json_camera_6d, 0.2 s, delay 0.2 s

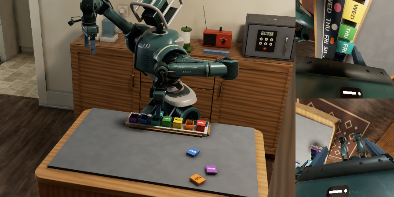R -288 -249 1942, -3 90 43, -38 -40 83, 110. L 51 65 1783, -4 90 43, -16 42 -90, 47. Base. Camera 905, 3 -90 -43
{"right": {"position": [-0.288, -0.249, 1.942], "rotation": [-0.924, 0.140, -0.355, -0.381, -0.403, 0.832], "gripper": 0.110}, "left": {"position": [0.051, 0.065, 1.783], "rotation": [0.986, 0.100, -0.130, -0.160, 0.416, -0.895], "gripper": 0.047}, "base": [0.000, 0.000, 0.000]}

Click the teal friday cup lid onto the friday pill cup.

{"right": {"position": [-0.288, -0.249, 1.942], "rotation": [-0.924, 0.140, -0.355, -0.380, -0.403, 0.833], "gripper": 0.110}, "left": {"position": [0.038, 0.070, 1.794], "rotation": [0.976, 0.126, -0.179, -0.215, 0.411, -0.886], "gripper": 0.039}, "base": [0.000, 0.000, 0.000]}
